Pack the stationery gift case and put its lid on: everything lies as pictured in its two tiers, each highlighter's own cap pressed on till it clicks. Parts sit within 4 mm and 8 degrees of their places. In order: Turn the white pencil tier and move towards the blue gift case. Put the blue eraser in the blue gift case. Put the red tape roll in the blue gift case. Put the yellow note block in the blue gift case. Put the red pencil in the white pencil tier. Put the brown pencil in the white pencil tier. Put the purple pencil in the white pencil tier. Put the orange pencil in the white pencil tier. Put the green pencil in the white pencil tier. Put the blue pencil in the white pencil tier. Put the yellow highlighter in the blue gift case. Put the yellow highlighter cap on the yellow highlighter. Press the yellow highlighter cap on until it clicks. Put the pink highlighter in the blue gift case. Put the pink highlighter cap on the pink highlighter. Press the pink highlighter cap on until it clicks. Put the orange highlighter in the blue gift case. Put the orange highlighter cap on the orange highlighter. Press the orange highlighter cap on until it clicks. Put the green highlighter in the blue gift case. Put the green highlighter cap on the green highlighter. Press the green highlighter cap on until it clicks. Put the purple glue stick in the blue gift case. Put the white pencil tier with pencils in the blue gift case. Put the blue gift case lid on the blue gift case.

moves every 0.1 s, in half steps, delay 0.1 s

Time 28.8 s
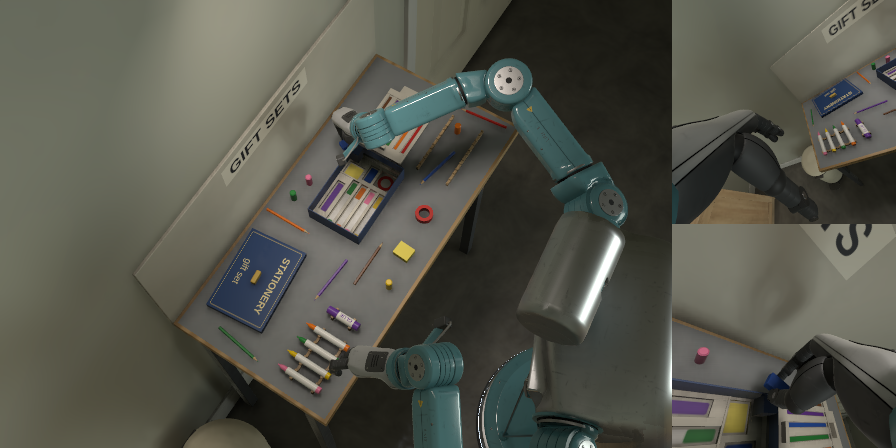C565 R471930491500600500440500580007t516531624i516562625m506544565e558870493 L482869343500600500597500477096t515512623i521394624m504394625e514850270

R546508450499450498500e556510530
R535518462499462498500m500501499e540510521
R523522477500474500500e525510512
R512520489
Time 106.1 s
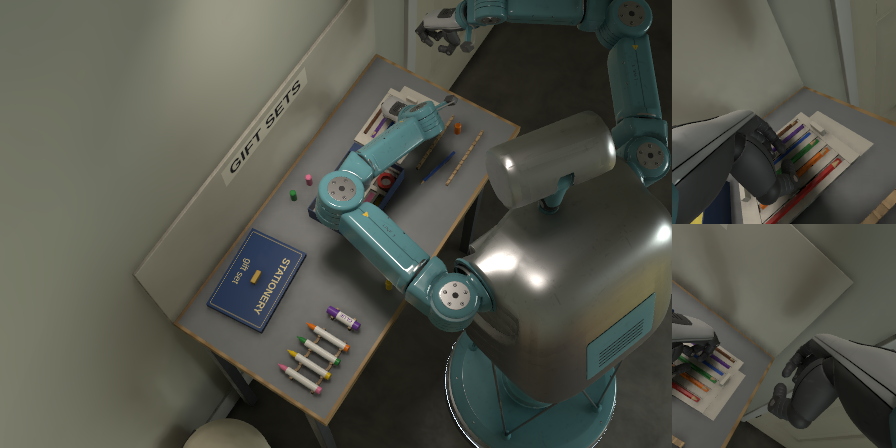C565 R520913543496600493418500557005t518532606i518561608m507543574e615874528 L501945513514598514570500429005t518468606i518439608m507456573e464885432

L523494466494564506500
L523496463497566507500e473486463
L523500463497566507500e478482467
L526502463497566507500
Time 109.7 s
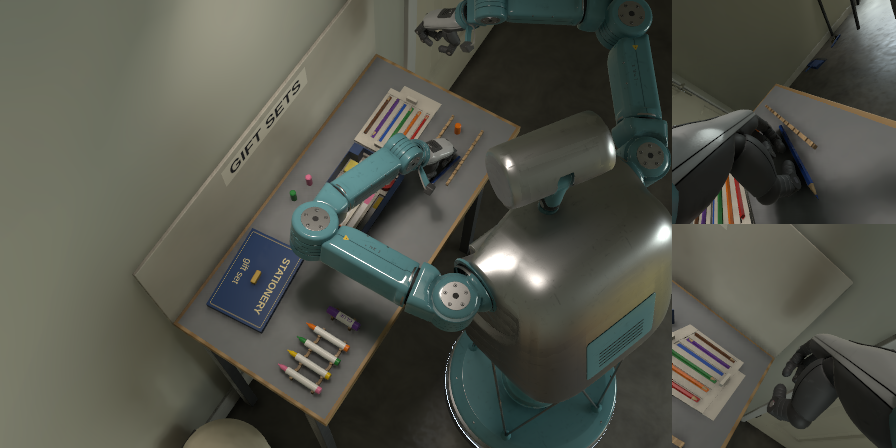C565 R520913543496600493418500557008t518531606i518563608m507544574e615874528 L519949485500600500428499430008t518469607i518437608m507456574e454884418

R500506486500502500500 L491440494e496466483
R498514468 L481420486
R496526447502504499500 L466406474
R495538431502506499500 L450398464
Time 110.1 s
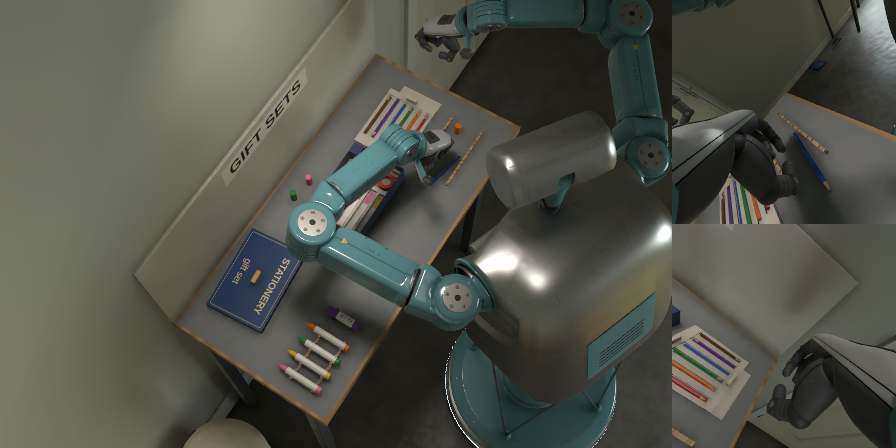C565 R520916537496600493419500558008t518531606i518563608m507544574e615875528 L516934482500600500428499430008t518469607i518437608m507456574e452876411

R493546411503508498500 L436398454
R494552393503508498500 L430402446e481470414
R494556386502508496500 L426408443
R494558386502508496500e441504494 L427414445
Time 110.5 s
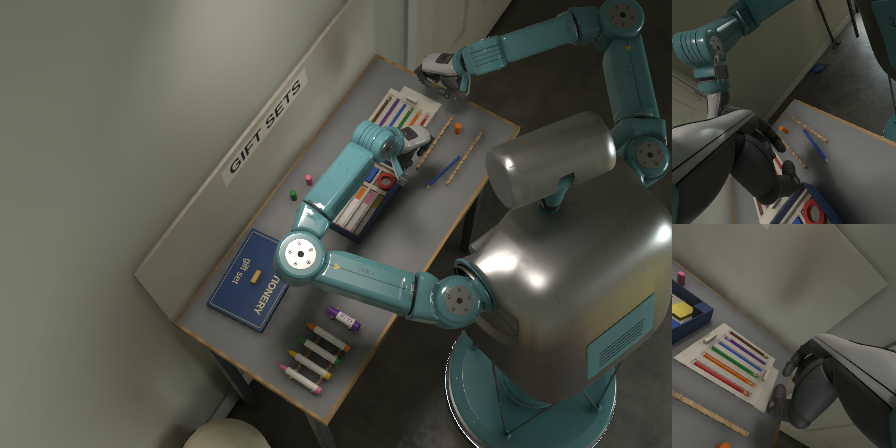C565 R519926516497600496422500563008t518531606i518563608m507544574e609876528 L501913471500600500428500430008t518469607i518437608m507456574e448871394

R493558385503510498500e425504488 L436432454
R493558385503510498500e411514482 L448450462
R494558389501508497500e407520475 L467470476
R495552395501508497500 L482484488
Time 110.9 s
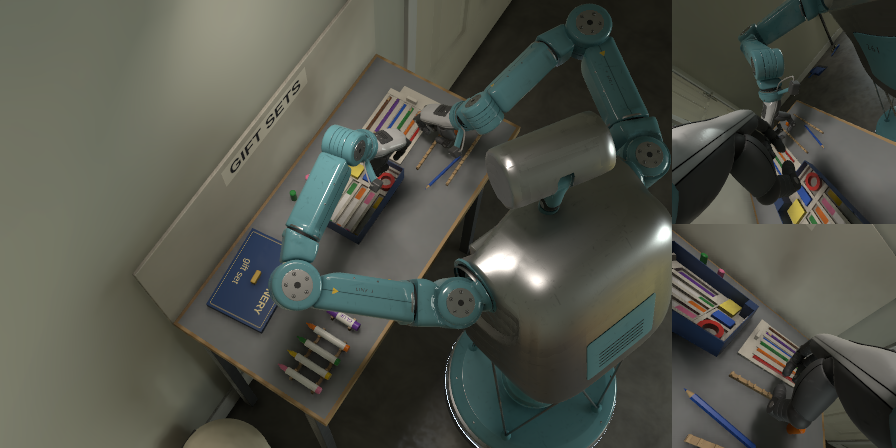C565 R517937495498600499426500567008t518531606i518563608m507544574e596878525 L491902463500600500428500430008t518469607i518437608m507456574e447870385

R496542411502508499500
R496534433502506499500
R497522459
R498510479
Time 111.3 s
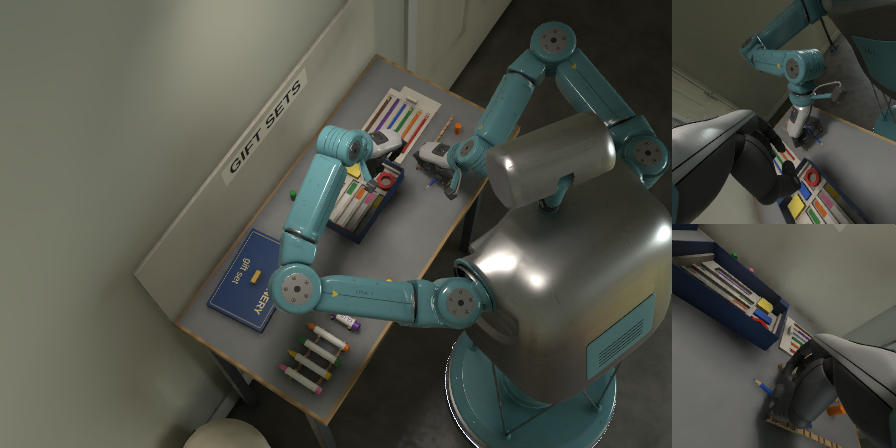C565 R517946477499600500430500571008t518531606i518563608m507544574e577883518 L490901462500600499428499430008t518469607i518437608m507456574e447870383

R500504493 L500500500
hold
hold
hold
R500510500
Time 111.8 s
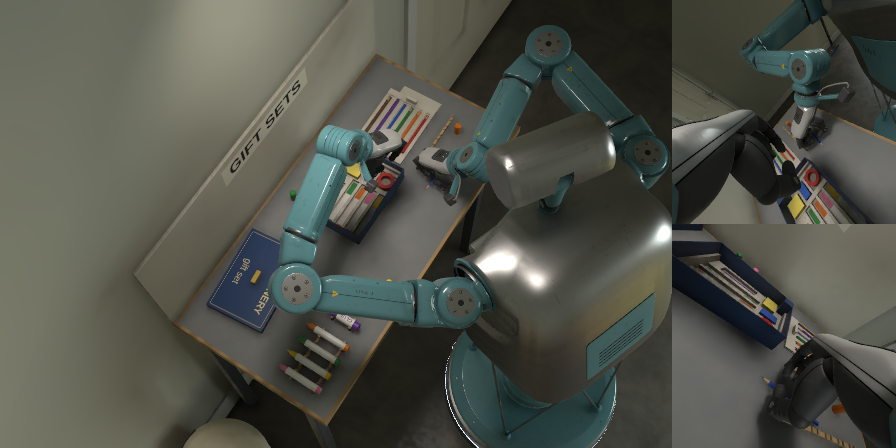C565 R517946476499600500429500571008t518531606i518563608m507544574e576884517 L490901462500600499428499430008t518469607i518437608m507456574e447870383

R500522500501500497500
R500524500
R500520500
R502514499
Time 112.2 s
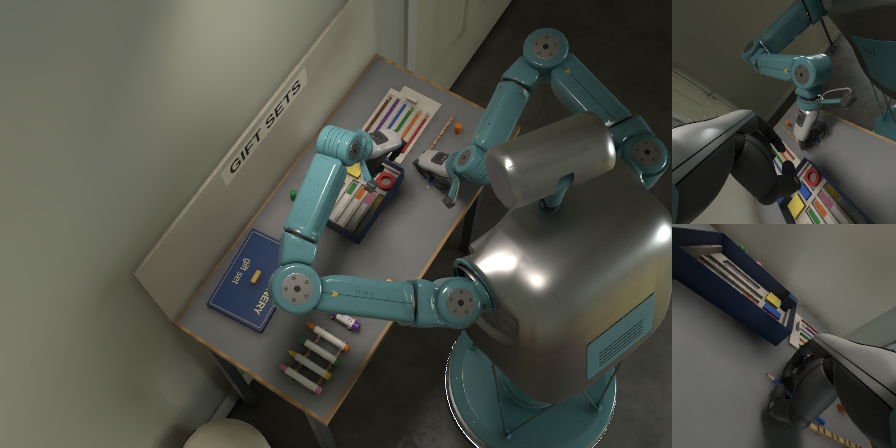C565 R517951476501600500429500571008t518531606i518563608m507544574e576886517 L490901462500600499428499430008t518469607i518437608m507456574e447870383

R502510499
R499504498
hold
hold
Ri499500500
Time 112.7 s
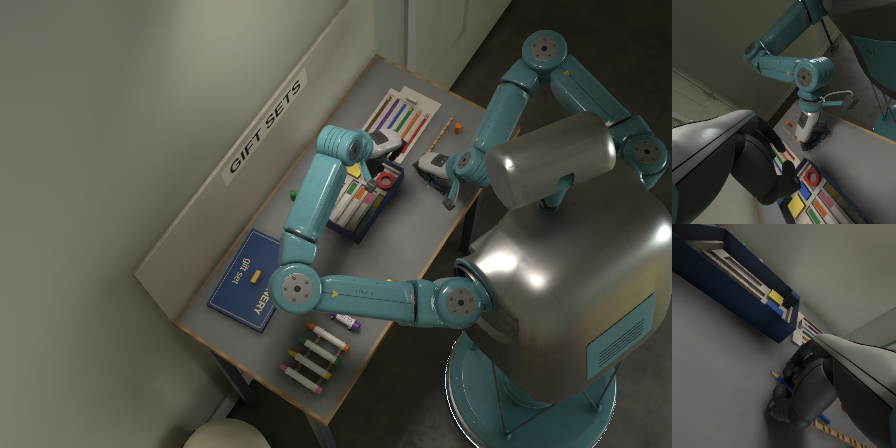C565 R517952476501600500429500571008t518531606i518563608m507544574e575887517 L490901462500600499428499430008t518469607i518437608m507456574e447870383

hold
Rt499505500i500495500
Rt500505500
hold
Rt500502500i500495500
Rt500501500i501495500
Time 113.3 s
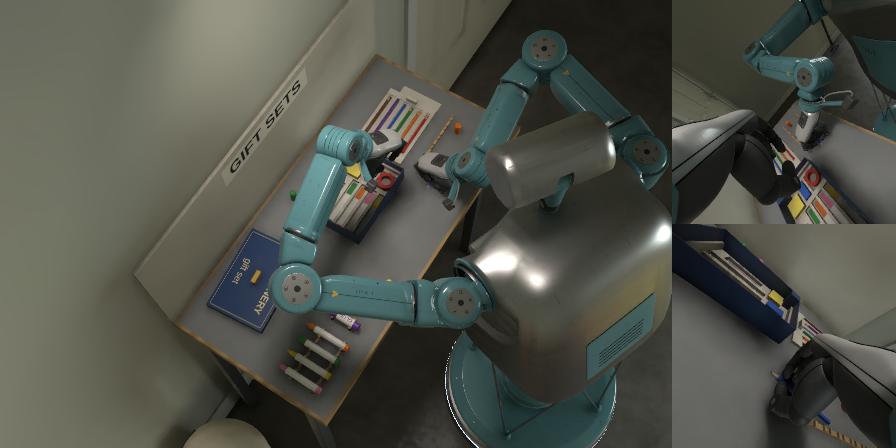C565 R517952476501600500429500571001t518535606i518559608m507544574e575887517 L490901462500600499428499430008t518469607i518437608m507456574e447870383

Rt500501500i501495500
Rt500502500i501495500
Rt500503500i500496500
Rt500499500i500499500
Rt500501498i500498498m500500499
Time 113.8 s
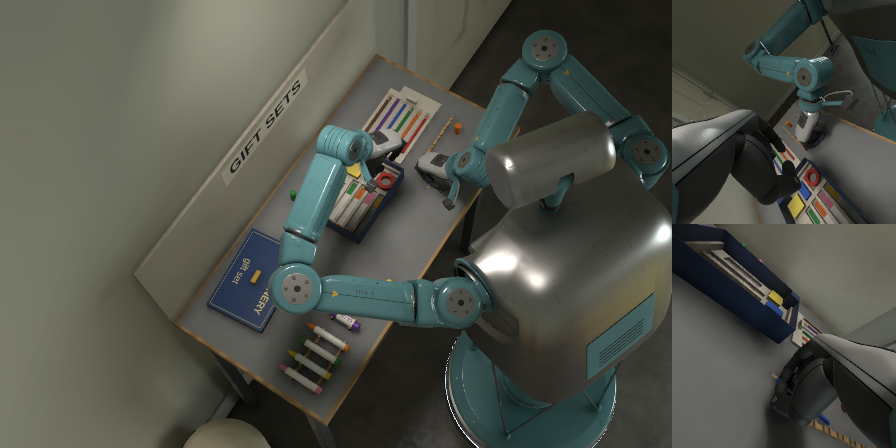C565 R516952476500600500429500571000t518537607i519553608m507544574e575887517 L490901462500600499428499430008t518469607i518437608m507456574e447870383

Rt501502498i501497498m500500497
Rt501504498i501496498
R500498500m500500497 L500492500
R500490500t500504499m500500497e500488500 L500476500
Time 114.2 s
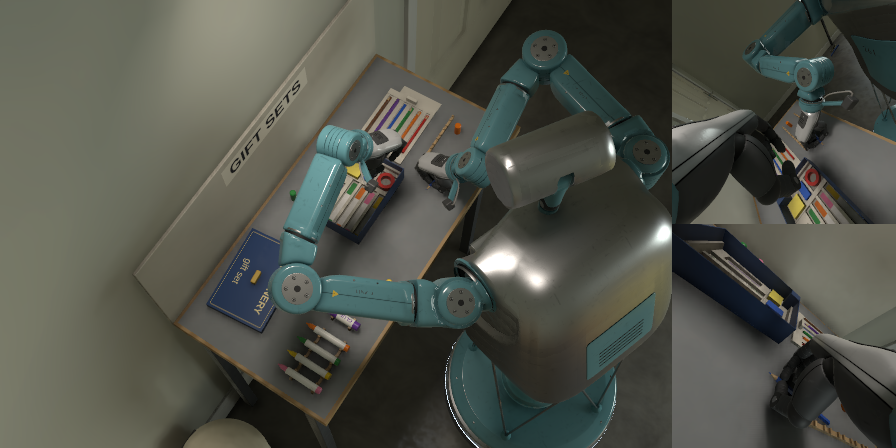C565 R517952476501600500429501571000t518536606i519553608m507544571e575887517 L490900462500600499428499430008t518469607i518437608m507456574e447870383

R500484500m500500497e500482500 L500458500
R500480500m500500497 L500444500
R496474505 L500448500
R490466514500498500500m500500497 L500468500
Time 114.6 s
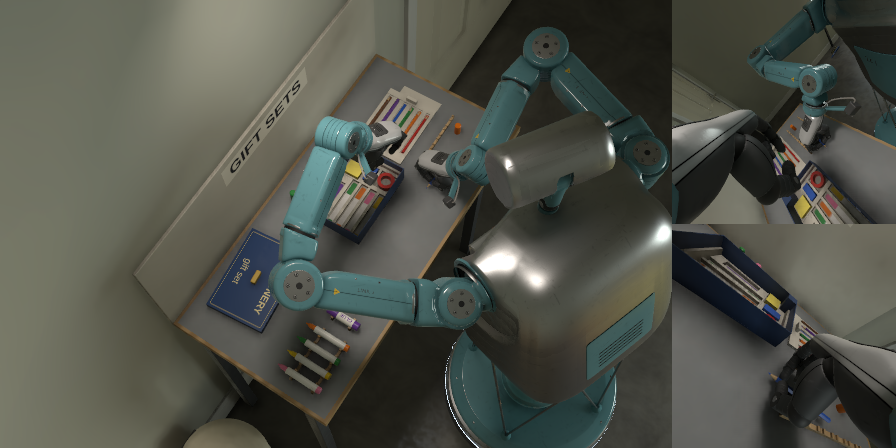C565 R517948476501600500429500571000t518537606i519553608m507544568e575885517 L490891462500600500428500430008t518469607i518437608m507456574e448867384

R475468531502494499500 L500486500
R457478555504490495500 L500494500
R439490574506486494500e513488506
R429498585507484496500e507494503
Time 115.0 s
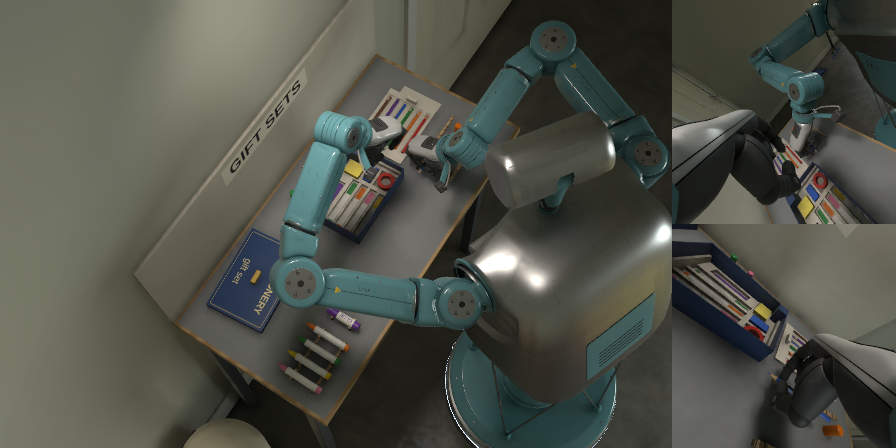C565 R510943484503600502426501567000t518537606i519553608m507544565e578881518 L490888462500600499428499430008t518469607i518437608m507456574e448865385

R430504590508484497500e500502500
R432508589507484496500e493510497
R440510576505486497500e489512495
R454510557506490498500e486510493
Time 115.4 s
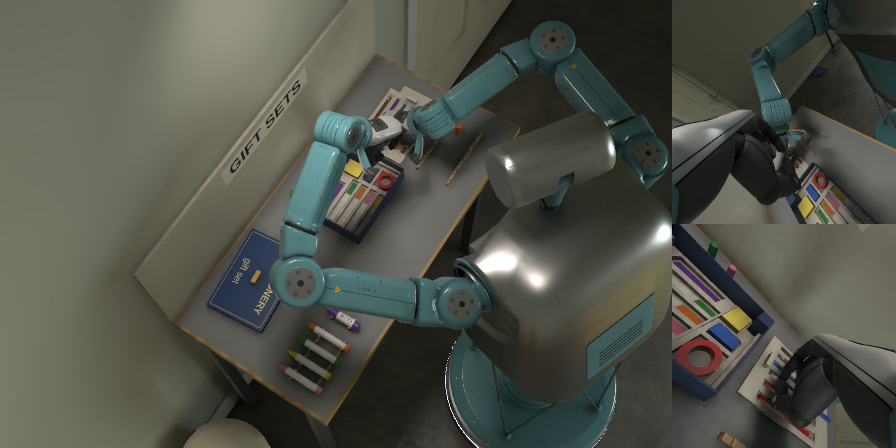C565 R495943503506600507419501558000t518537606i519553608m507544565e578881518 L490888462500600499428499430008t518469607i518437608m507456574e448865385

R469508540504492499500
R481504522 L500500500
R492502510
hold
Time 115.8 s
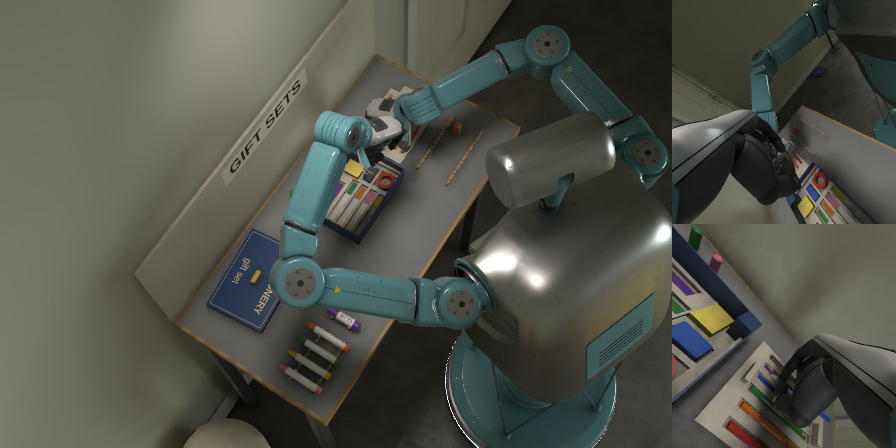C565 R489945510507599509416501554000t518537606i519553608m507544565e575883517 L490888462500600499428499430008t518469607i518437608m507456574e448865385

hold
hold
R498506501504500499500
R497514499508500497500
R497516499508500494500
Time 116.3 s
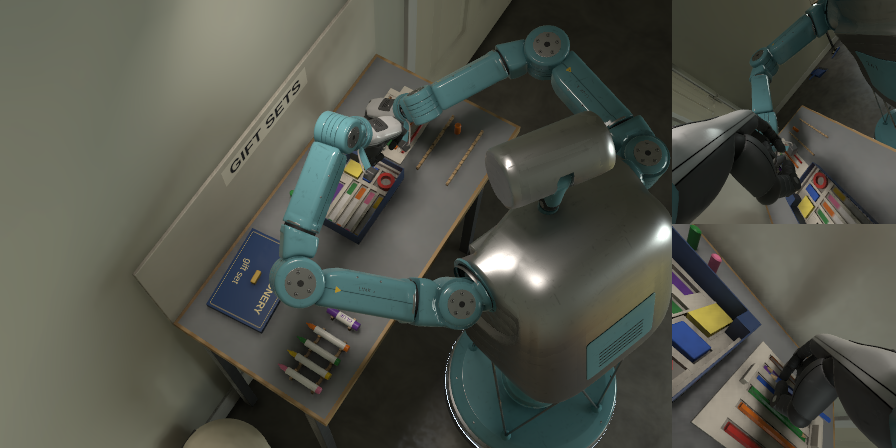C565 R489945511507599510416500554000t518537606i519553608m507544565e575883517 L490888462500600499428499430008t518469607i518437608m507456574e448865385

R498516501507500496500
R498514501
R500512500
R500508500
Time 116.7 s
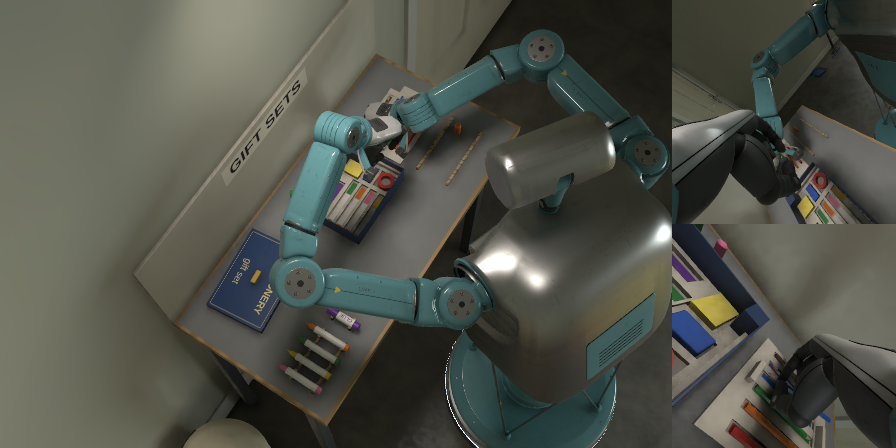C565 R489949511509599514416500554000t518537606i519553608m507544565e573885515 L490888462500600499428499430008t518469607i518437608m507456574e448865385

hold
hold
R500500500
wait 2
R502498499493502504500
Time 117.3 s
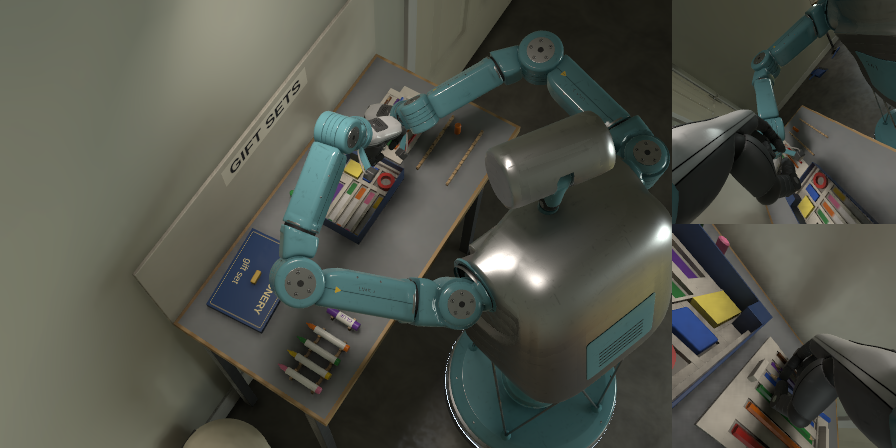C565 R489950511509599515416500554000t518537606i519553608m507544565e573885515 L490888462500600499428499430008t518469607i518437608m507456574e448865385

R503496501487504509500
R504498499482504512500
R504500499480504513500
R502502499485502510500
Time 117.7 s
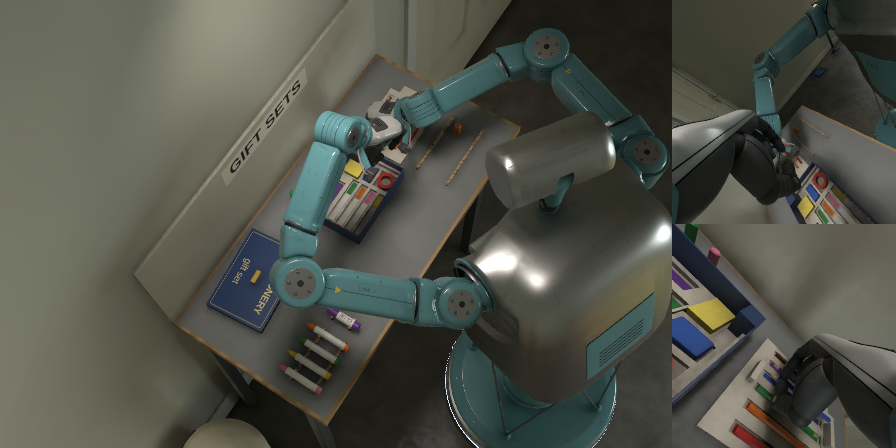C565 R489949510502600503418500557000t518537606i519553608m507544565e578887518 L490888462500600499428499430008t518469607i518437608m507456574e448865385

R502502499490500507500
R502504499
R500504500
hold
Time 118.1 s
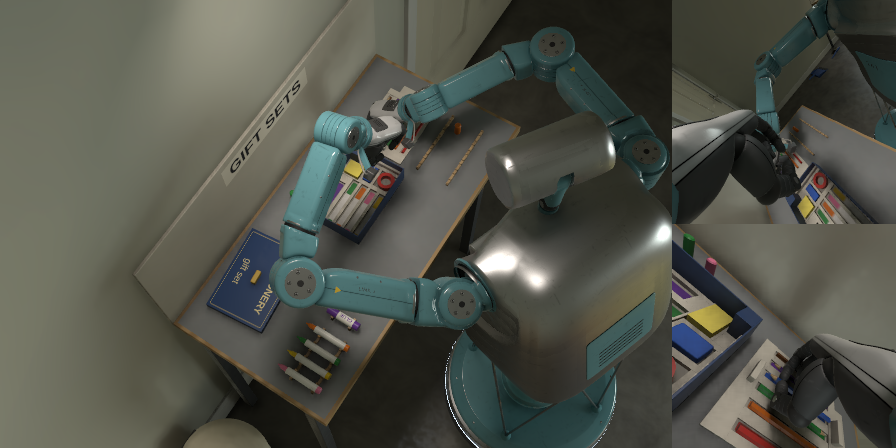C565 R489950510499600498418500557000t518537606i519553608m507544565e580889520 L490888462500600499428499430008t518469607i518437608m507456574e448865385

hold
hold
Rt500501500i500498499
Rt500501500i500499500
Rt500499500i500501500
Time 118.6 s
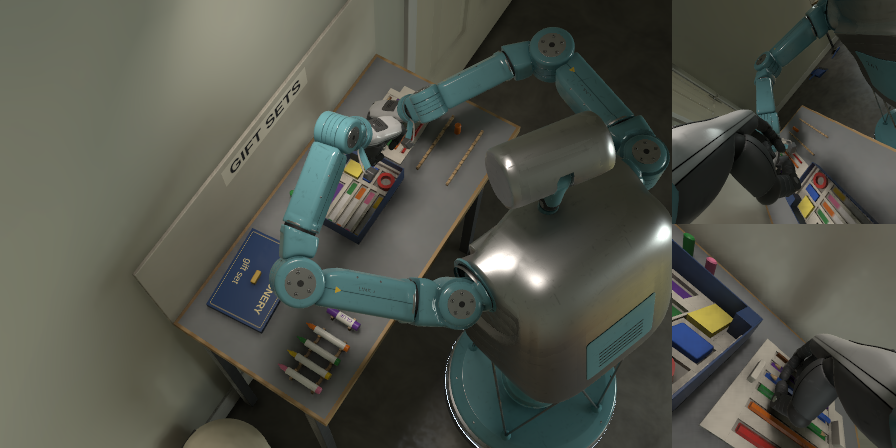C565 R489950510499600498418500557000t518536607i519553608m507544565e579889520 L490888462500600499428499430008t518469607i518437608m507456574e448865385

Rt500498500i500502500
Rt500497500i500503500
Rt500496500i499506500m500500501
Ri499507500m500500505
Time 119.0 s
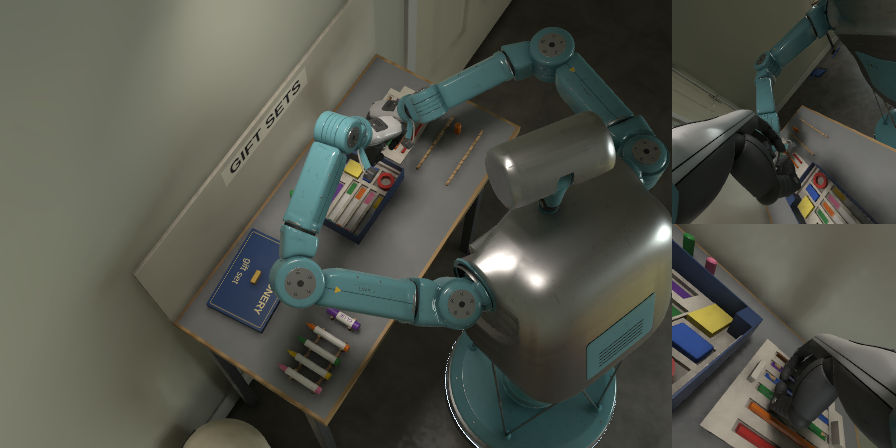C565 R489950510499600498418500557001t518534606i519556608m507544565e579889520 L490888462500600499428499430008t518469607i518437608m507456574e448865385

Rt500499500i499506499m500500506
Ri499504500m500500506
Ri499503500m500500504
R500492500m500500503 L500496500
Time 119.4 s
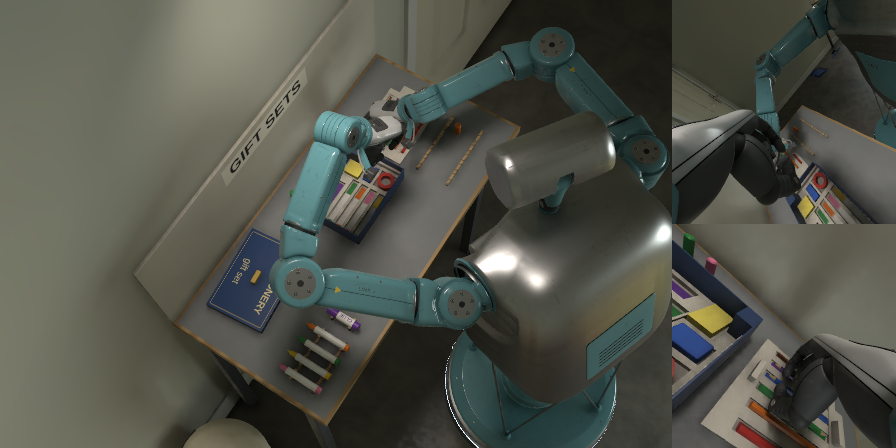C565 R489950510499600498418500557005t518533606i518562608m507543572e579889520 L490888462500600499428499430008t518469607i518437608m507456574e448865385

R500478500e500482500 L500486500
R500458500i500499500e502470499 L500478500
R500442500i500498500e504464499 L500476500
R502438499 L500480500
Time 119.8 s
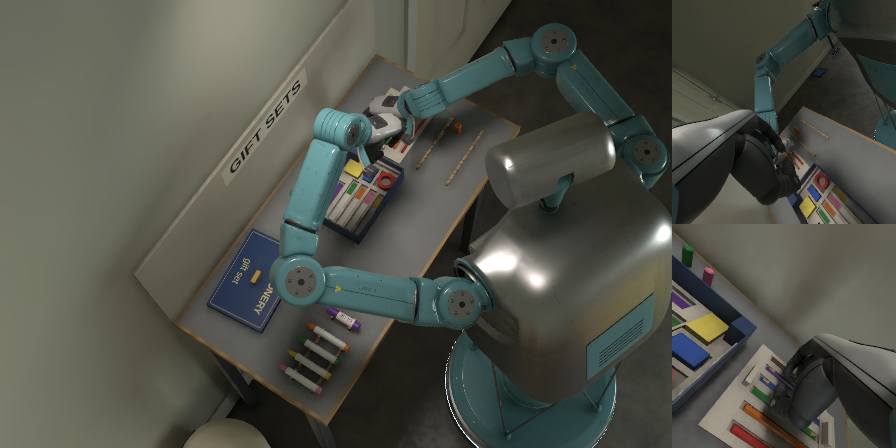C565 R489942510499600498418500557005t518533606i518562608m507543574e580884519 L490884462500600499428499430008t518469607i518437608m507456574e449863386

R500446500
R500462500 L500498500
R500482500
hold
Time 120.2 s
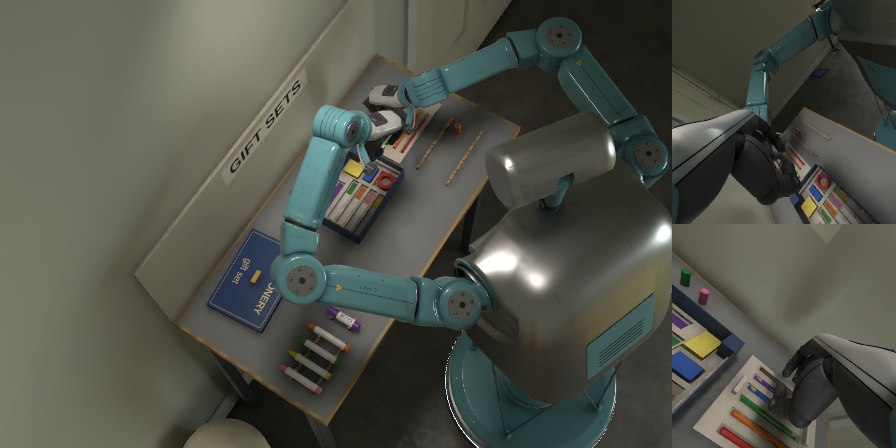C565 R489934510499600498418500557005t518533606i518562608m507543574e580880519 L490883462500600499428499430008t518469607i518437608m507456574e449863386

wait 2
Lt500501501i499498502m499500501
Lt500507509i499490511m499499512
Lt500522517i499476517m498486535
Lt498535515i502465514m498463547
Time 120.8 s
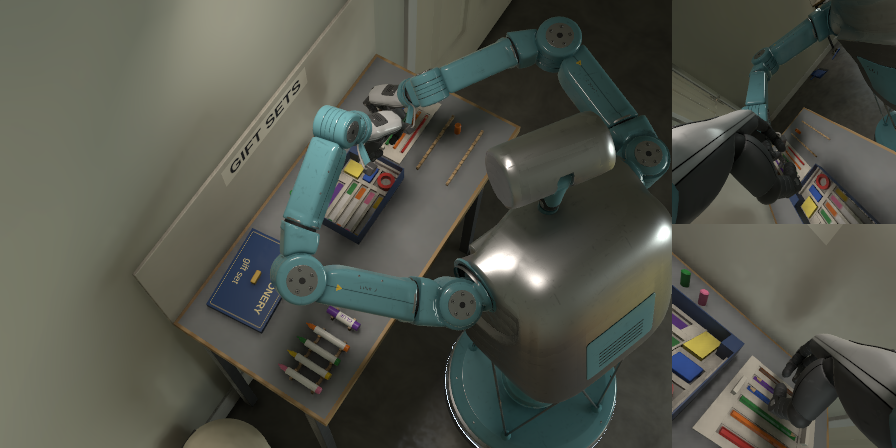C565 R489934510499600498418500557005t518533607i518562608m507543574e580880519 L490883462500600499428499430021t518477616i517426619m506456588e449863386

Lt500535507i506471506m500443538
Lt498523500i506482499m500455518
Li505493498m502472502
Lm502487499
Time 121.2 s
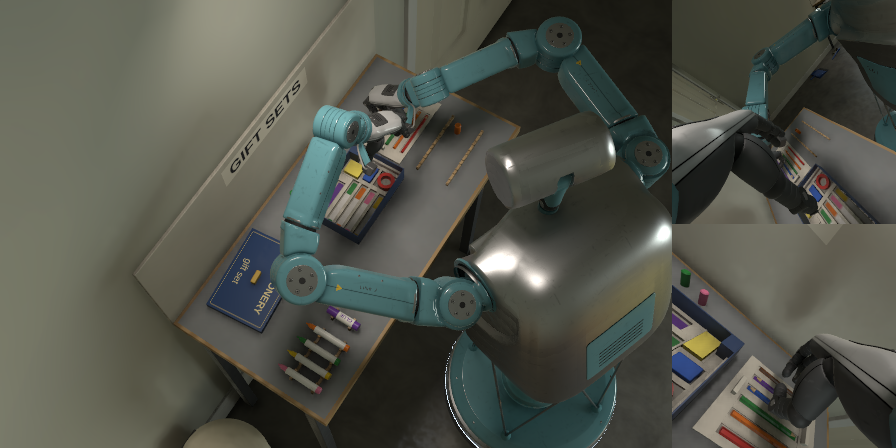C565 R489934510499600498418500557005t518533607i518562608m507543574e580880519 L490883462500600499428499430095t517510623i522397625m505403626e449863386

hold
Ri500500501
Rt500495506i498506508
Rt500482515i497521516
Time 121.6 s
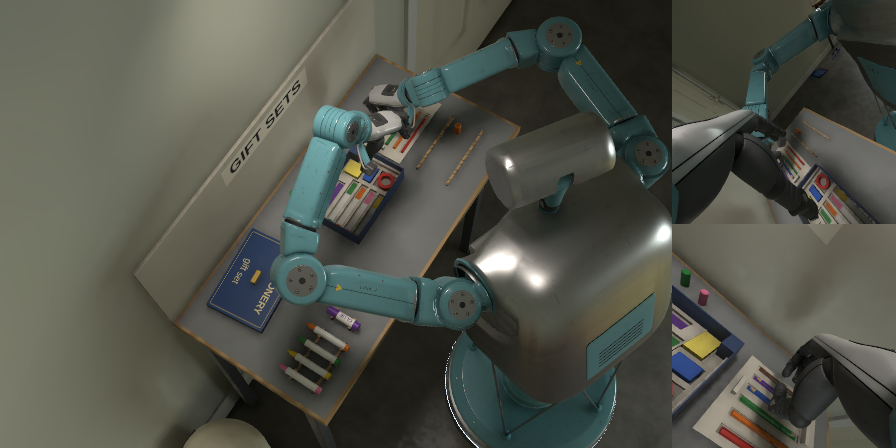C565 R489934510499600498418500557006t518532608i517563610m507543574e580880519 L490883462500600499428499430096t515512623i523399626m507394625e449863386

Rt501469518i497536515
Rt499464511i500533508
Rt498472503i501523500
Rt497484498
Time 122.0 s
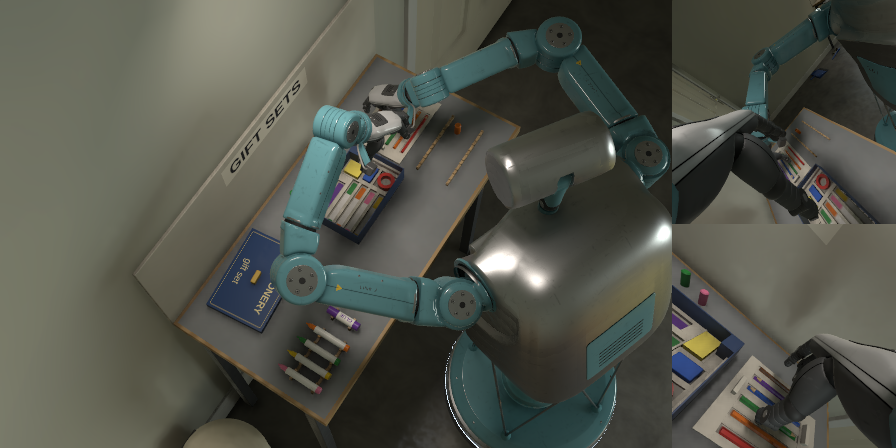C565 R489934510499600498418500557058t518499625i515599625m507543574e580880519 L490883462500600499428499430096t515512623i523399626m507394625e449863386

Rt498493498
hold
hold
R499492498e498542501 L502494499e491532523
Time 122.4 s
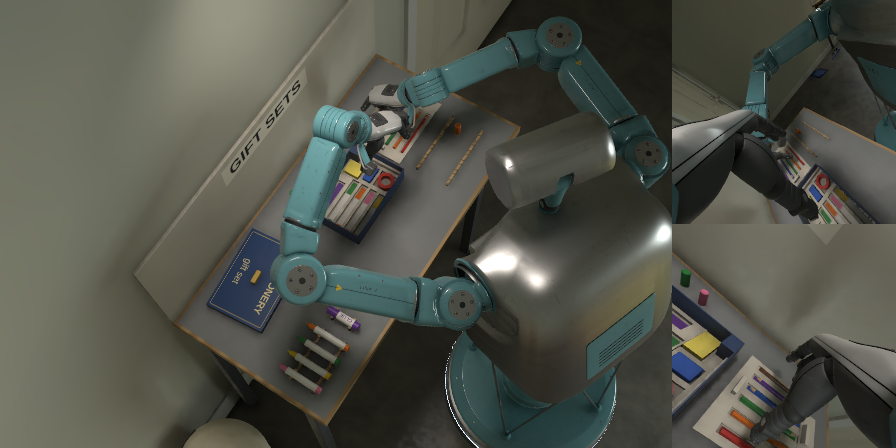C565 R489934510499600498418500557071t515488623i515605624m507543574e580880519 L490883462500600499428499430096t515512623i523399626m507394625e449863386

R499482498e498594497 L503484498e485572558
R501482502e492618481 L500480500500500500500e493588577
Re485616467 L497488502e505580576
R502500503e486582471 L497496502e507552550
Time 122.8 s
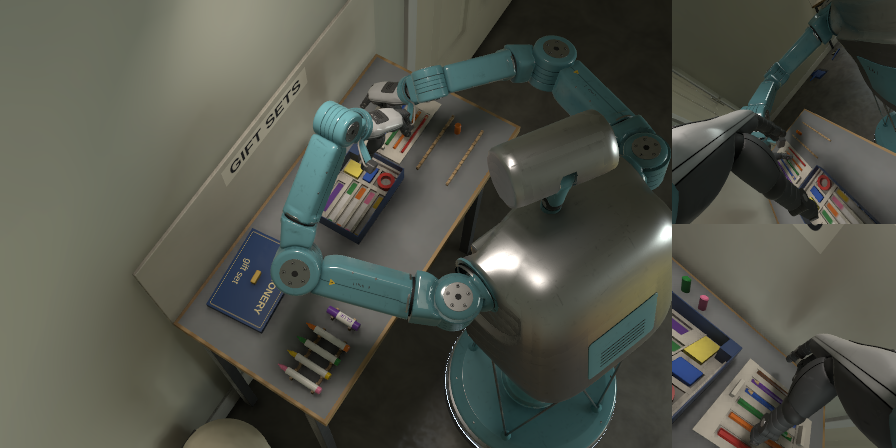C565 R489930510499600498417500556071t515488623i515605624m507543574e579900516 L490880462500600500428499430096t515512623i523399626m507394625e448878400

Re493538486 Le504524521
L500500500500500500500
hold
R499502498 L500500500
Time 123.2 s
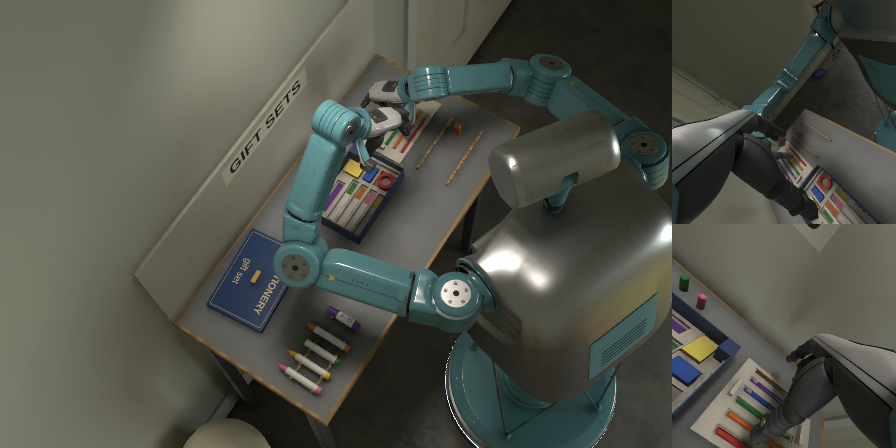C565 R490930510499600498418500557071t515488623i515605624m507543574e578905514 L490880462500600500428500430096t515512623i523399626m507394625e449881402

hold
B500498504
B499494513
B499490524
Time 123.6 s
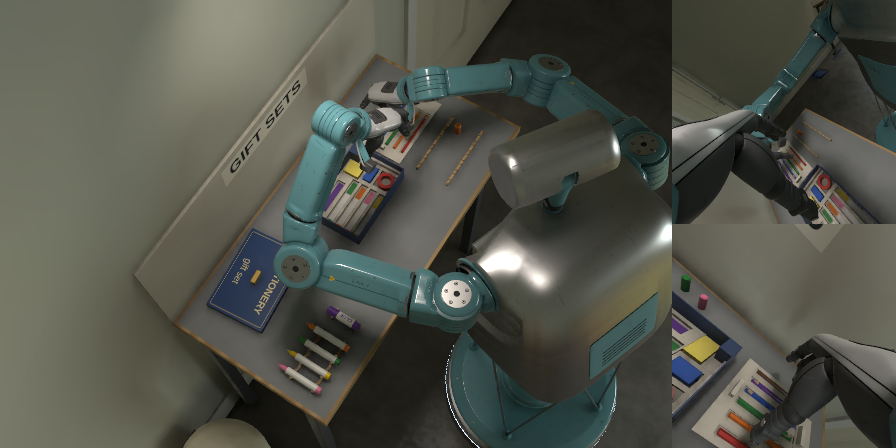C565 R489931509499600498417500556071t515488623i515605624m507543574e578905514 L489880462500600500429500430096t515512623i523399626m507394625e449881402

B499485534
B499480543
B499476552
B499473560
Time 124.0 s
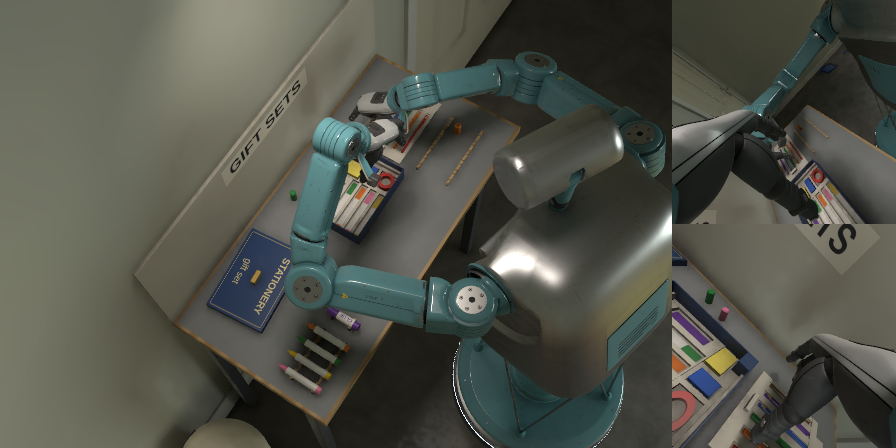C565 R482931502499600498411500546071t515488623i515605624m507543574e571905516 L488880454500600500437500422096t515512623i523399626m507394625e454881392

B499470566
B499468571
B499467575
B499466577
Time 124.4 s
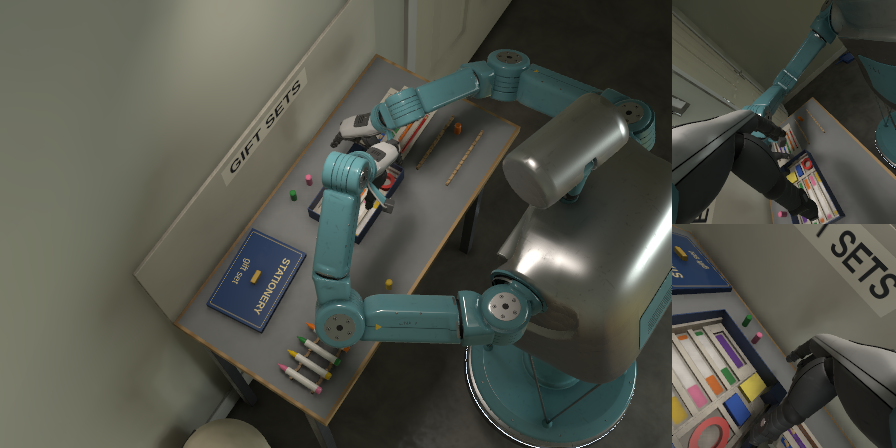C565 R473931486500600498404500526071t515488623i515605624m507543574e557905519 L489880441500600500455500411096t515512623i523399626m507394625e467881373

B499465577
B499465577
B499466575
B499468571
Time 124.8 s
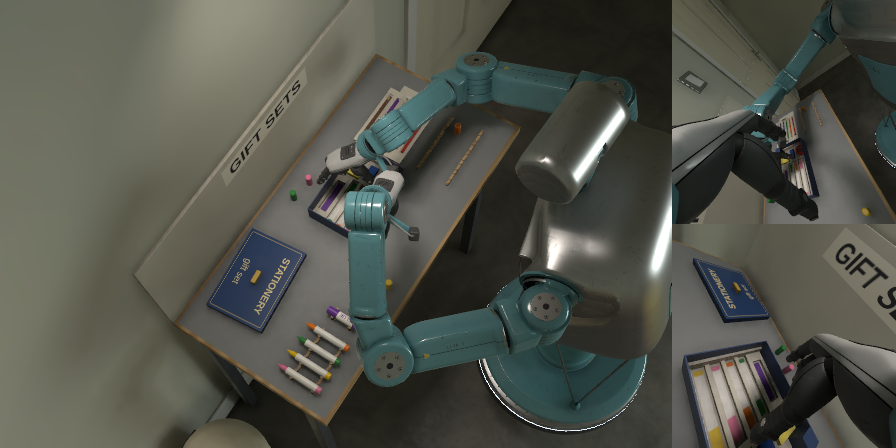C565 R466931466500600498400500503071t515488623i515605624m507543574e541905518 L492880426500600500478500403096t515512623i523399626m507394625e487881355

B499470566
B499473560
B499477552
B499481543
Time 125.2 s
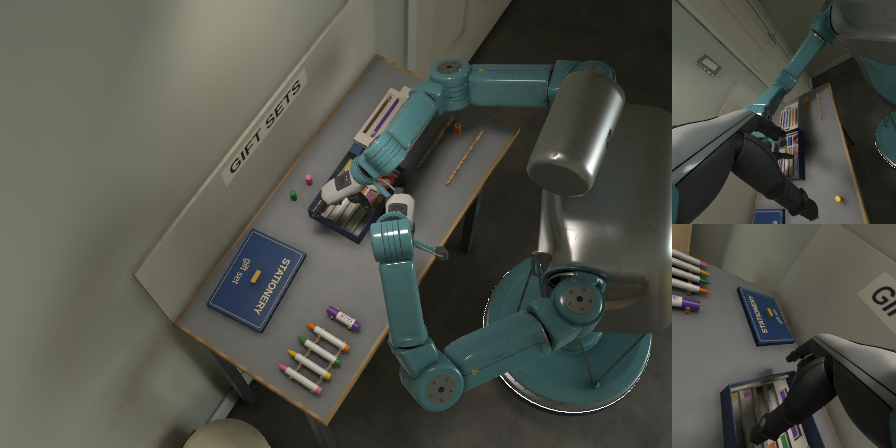C565 R465931448500600498401500483071t515488623i515605624m507543574e527905514 L498880414500600500497500400096t515512623i523399626m507394625e508881343

B499485534
B499489525
B499494514
hold
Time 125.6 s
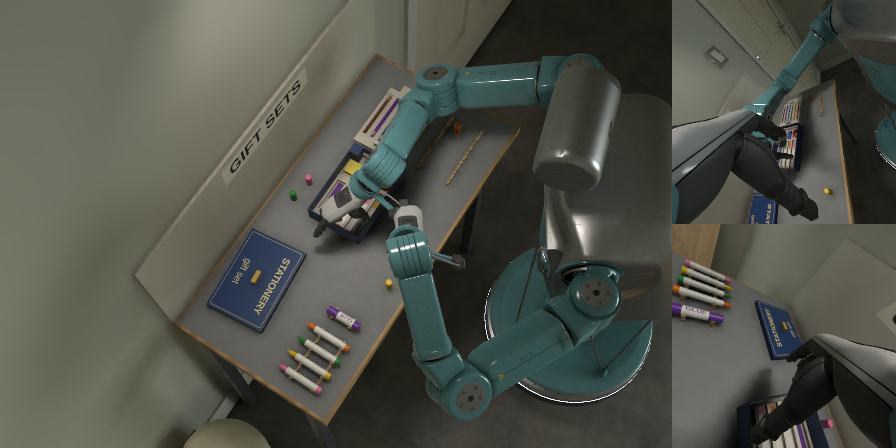C565 R465931439501600498404500473071t515488623i515605624m507543574e519905510 L502880409500600500507500400096t515512623i523399626m507394625e521881339

hold
hold
hold
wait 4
R506502494500498500500t500509502i500497501 L494508494500492500500t500491501i500501499m500505500
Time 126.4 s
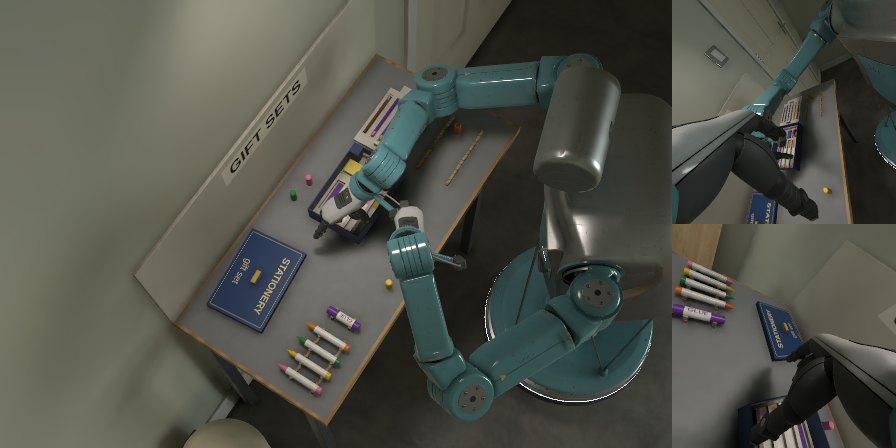C565 R465931440501600498404500474071t515488623i515605624m507543574e519905510 L502880409500600500507500400096t515512623i523399626m507394625e521881339

R513504487500496500500t500515502i500491502 L486516490500482500500t500486501i500507499m500510500
R521504477500494500500t500516501i500489501 L478524481503470501500t499484501i500508499m500513500
R526506471500494500500t500512500i500488500 L472532476503460501500t499487500m500513500
R532508465501492502500t500510500i500490500 L465542468503450501500t500486500i501507499m500513500
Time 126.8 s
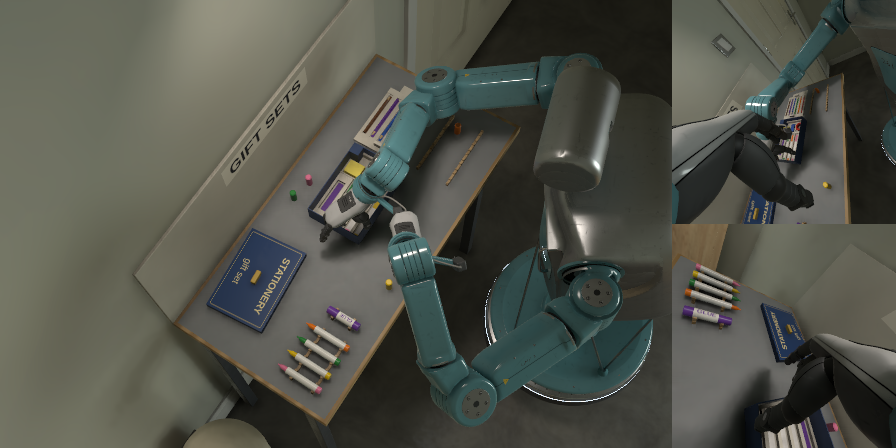C565 R468931437501600498404500471054t515501625i516597626m507543574e519906509 L499883407500600500519500402080t516499624i523406626m507403625e523883336

R538510460503490501500t500512500i500488500 L458548466504442502500t500486500i501512500m500512500
R544512451502488499500t500514500i500487500 L454550463504438502500t500486500i500513500m500512500
R550512445500488500500t500512500i500489500 L453552462502436503500t500489500i500513500m500512500
R552512444500488500500t500509500i500488500 L453554462502436503500t500491500i500512500m500512500
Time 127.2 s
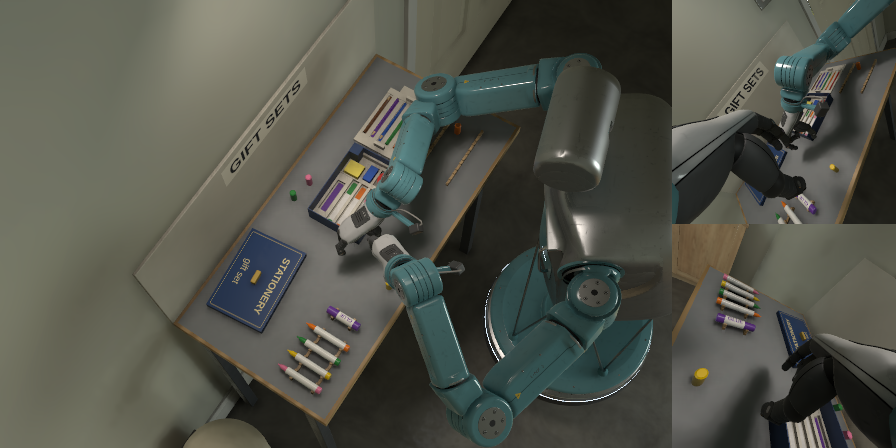C565 R475933428500600499407500464034t515514625i516582626m507543574e519908504 L490893400499600502556503417051t515483624i524418625m507418625e530888327

R549512448501486502500t500508500i500488500 L454554463502436503500t500492500i500512500m500512500
R544512454503488501500t500500499i500496499 L454554463502434503500t500499500i500505500m500504500
R537510461502490499500t500505499i500493499m500500497e501498476 L454554463502434503500t500497500m500501500
R526506471500494500500t500503500i499498500m499500501e497492485 L453552462501434504500t501500500i500501500m500502500
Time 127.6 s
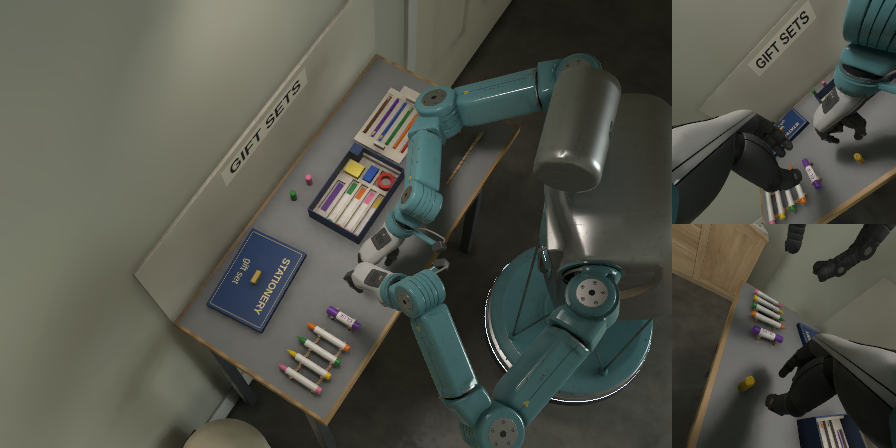C565 R486936417500600500410500456017t515524624i516569625m507543574e520910498 L480904392496600503588505453028t515474624i524431625m507432625e535892323

R518504481500496500500t500502500i500498500m500500501e497488492 L453552462501436504500i500501500m500501500
R509502489t501505499i501495499m500500499e496488498 L452554464501436504500t500496499i500503500m500503500
R504500492499498498500t500499500i500499500m500500501e496488501 L454554463499434506500t500497500i500504500m500503500
Rt500503500i500497500m500500499e497492502 L452554464498434504500i500501500m500501500
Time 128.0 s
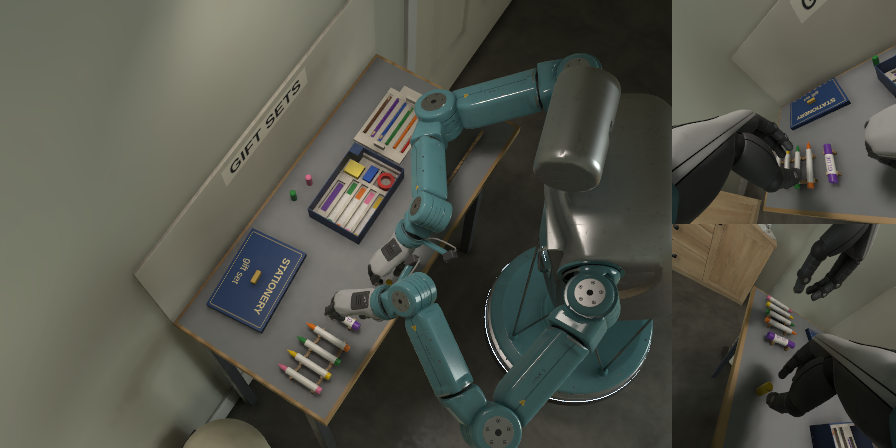C565 R490937413500600500412500453013t515527624i516566625m506543574e519908495 L470915384492600501600508498026t516473624i524432625m507432625e534895324

R500500500t500499501i499502501m500500502 L452554464498434504500t500500501i500501500m500501500
Rt500502500i500498500m500501500 L452554464498434504500t500499500i500501500m500501500
Rt500499500i500502500m500500501 L452554464498436504500t500495498i499504499m500504499e468518543
Ri500501500 L453552466498438504500t499500500i500501500m500501500
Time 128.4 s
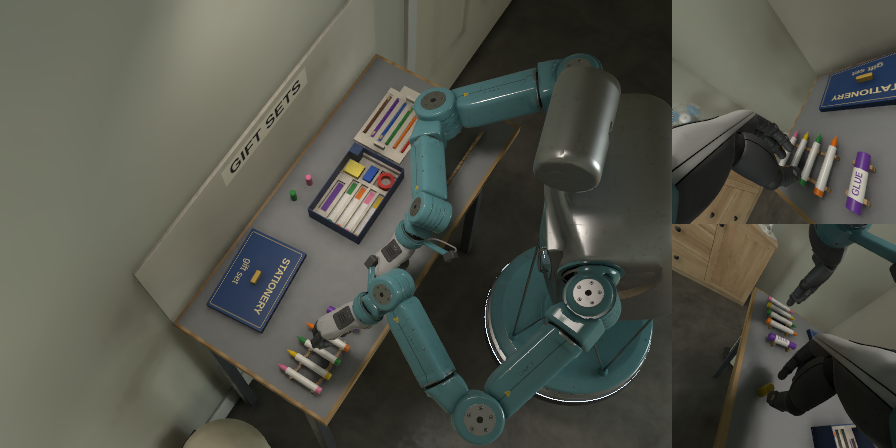C565 R490937412500600500412500452011t515528624i515565625m507544574e519907495 L459928375490599495586511550021t516471624i524434625m507435625e527902333

L457548468497440502500
L466542474497450502500t500503501
L472530480497464502500t500501500
L482518488498478501500
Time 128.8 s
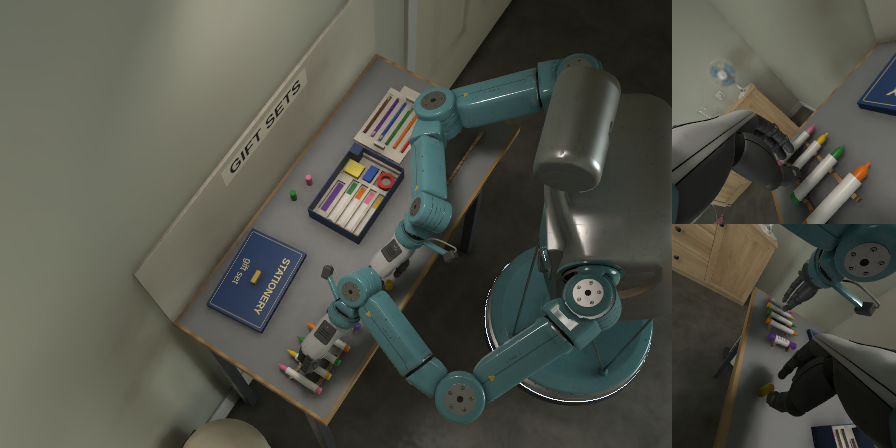C565 R490937412500600500412500452013t515527624i516566625m507543574e519907495 L451937369492599490562513577021t515471624i524435625m507436625e522904341

L491508494500488500500
hold
L500500500
hold
